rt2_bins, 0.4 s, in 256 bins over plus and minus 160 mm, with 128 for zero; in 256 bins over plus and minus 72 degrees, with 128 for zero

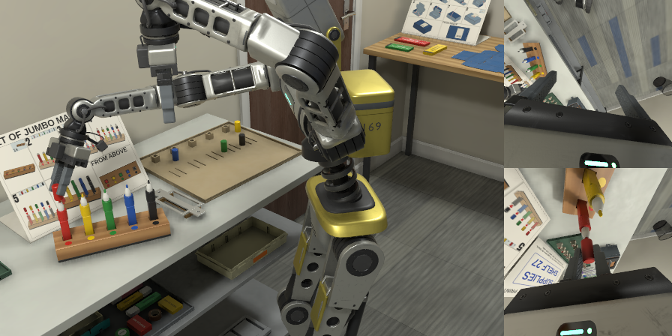R 699 -55 190, 38 37 -85, -69 72 1, 21. L 390 259 517, 0 0 -100, 0 100 0, 110. Base. Camera 361 1324 935, -10 -88 -47, -99 14 -4

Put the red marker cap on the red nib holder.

0 128 128 108 128 128 128 255 128 128 128 128 128 128 0 128 128 128
